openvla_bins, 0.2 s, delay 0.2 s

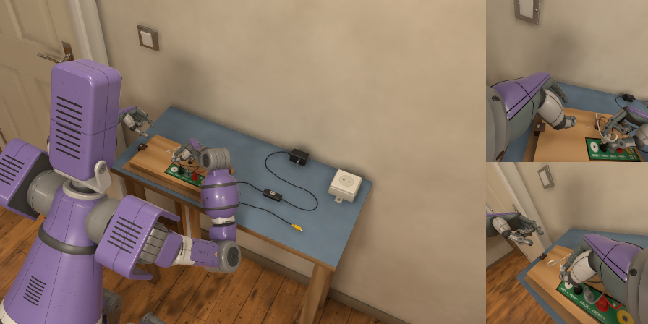R -227 -16 1547, -76 38 52, 12 -71 70, 1, tips 16 35 124, 16 58 126, 7 45 64, -10 43 57. L -324 -112 1563, 73 58 37, -22 70 -68, 20, tips 15 -22 124, 15 -71 125, 7 -43 74, -10 -40 66. Base. Camera 1202, 3 -69 -72

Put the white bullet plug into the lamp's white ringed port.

128 131 131 128 128 128 1 128 128 128 128 128 128 128 128 128 128 128 128 128 128 128 128 128 128 53 128 128 128 128 128 128 128 128 128 128 128 128 128 128 128
